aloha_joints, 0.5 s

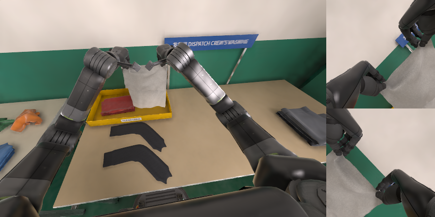R joints 63 20 -42 102 14 -77 32, 618 -79 392, 57 0 -82, 80 23 55, 0, tips 15 39 125, 21 53 126, 5 53 126, -12 47 121, -28 49 109. L joints 59 19 -37 103 14 -77 28, 618 95 391, 57 0 -82, -80 22 -56, 0, tips 16 -39 125, 21 -52 126, 2 -52 126, -12 -47 122, -28 -49 109. Torso joints 365. Base. Head -8 48. Camera 74 -11 655, 66 -9 -75, -14 -99 0
[1.035, 0.332, -0.643, 1.795, 0.238, -1.341, 0.485, 0.00, 0.016, -0.039, 0.125, 0.021, -0.052, 0.126, 0.002, -0.052, 0.126, -0.012, -0.047, 0.122, -0.028, -0.049, 0.109, 1.092, 0.343, -0.735, 1.776, 0.248, -1.337, 0.564, 0.00, 0.015, 0.039, 0.125, 0.021, 0.053, 0.126, 0.005, 0.053, 0.126, -0.012, 0.047, 0.121, -0.028, 0.049, 0.109, 0.365, 0.000, 0.000, 0.000, -0.139, 0.837]

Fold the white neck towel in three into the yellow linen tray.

[1.035, 0.333, -0.642, 1.798, 0.238, -1.344, 0.485, 0.00, 0.019, -0.073, 0.108, 0.019, -0.031, 0.117, 0.005, -0.043, 0.121, -0.012, -0.047, 0.122, -0.028, -0.049, 0.109, 1.090, 0.344, -0.736, 1.782, 0.241, -1.336, 0.566, 0.00, 0.020, 0.073, 0.108, 0.019, 0.032, 0.116, 0.004, 0.042, 0.120, -0.012, 0.047, 0.121, -0.028, 0.049, 0.109, 0.365, 0.000, 0.000, 0.000, -0.138, 0.836]
